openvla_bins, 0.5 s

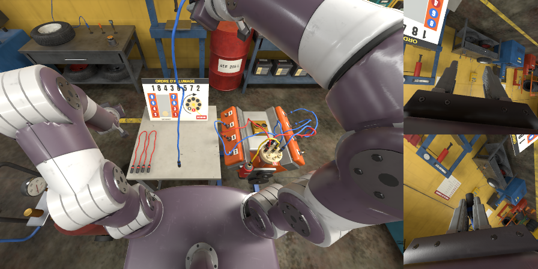R -17 -331 386, -41 -54 74, -45 82 36, 15. L -396 -112 679, -39 -34 86, -89 38 -25, 50. Base. Head 0 57. Camera 1746, 0 -54 -84

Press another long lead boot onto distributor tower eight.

128 128 128 128 128 128 0 128 128 128 128 128 128 136 128 128 128 128 128
